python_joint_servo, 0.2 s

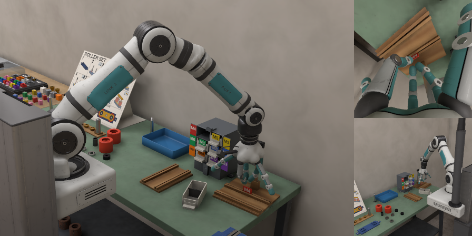R joints 26 40 92 5 43 -35, 612 -259 78, 11 1 -99, 99 8 11, 10, tips 0 -13 146, 112 -36 129, 8 11 147, -8 10 147, -113 -36 129. Torso joints 710. Base. Camera -561 -976 852, 69 62 -38, 68 -73 4
arm.servo_j([0.462, 0.707, 1.598, 0.084, 0.746, -0.603])
arm.gripper.move(0.010)
arm.move_thumb(0.000, -0.013, 0.146)
arm.move_index(0.112, -0.036, 0.129)
arm.move_middle(0.008, 0.011, 0.147)
arm.move_ring(-0.008, 0.010, 0.147)
arm.move_little(-0.113, -0.036, 0.129)
torso.move(0.710)
base.move(0.000, 0.000, 0.000)

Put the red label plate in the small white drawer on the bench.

arm.servo_j([0.461, 0.721, 1.588, 0.084, 0.742, -0.601])
arm.gripper.move(0.015)
arm.move_thumb(0.000, -0.015, 0.146)
arm.move_index(0.112, -0.037, 0.129)
arm.move_middle(0.009, 0.013, 0.147)
arm.move_ring(-0.009, 0.012, 0.147)
arm.move_little(-0.112, -0.037, 0.129)
